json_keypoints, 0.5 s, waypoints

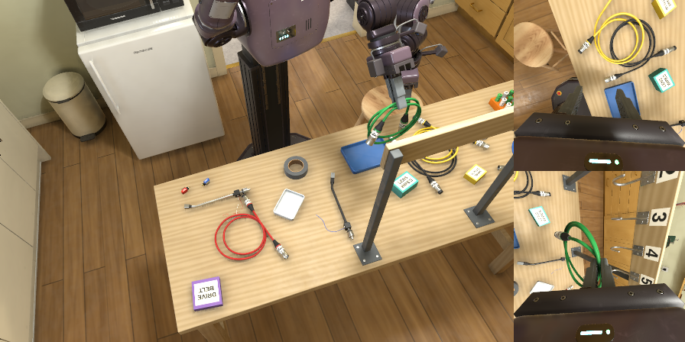R 568 17 411, 66 -7 -74, 74 -8 67, 6. L 404 231 193, 8 12 -99, 83 -56 0, 58. Base. Camera 1007 -521 1091, -54 20 -82, 47 88 -10
{"right": {"points": [488.1, 25.2, 500.5, 558.3, 18.0, 402.6, 577.2, 16.1, 419.7]}, "left": {"points": [394.3, 217.4, 311.4, 436.1, 209.5, 192.5, 370.9, 253.2, 192.6]}, "base": [0.0, 0.0, 0.000]}

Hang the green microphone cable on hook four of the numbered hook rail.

{"right": {"points": [513.3, 20.4, 498.8, 585.5, 13.1, 402.7, 600.8, 11.5, 416.5]}, "left": {"points": [394.0, 217.3, 311.5, 435.8, 209.5, 192.6, 370.7, 253.2, 192.7]}, "base": [0.0, -0.1, 0.000]}
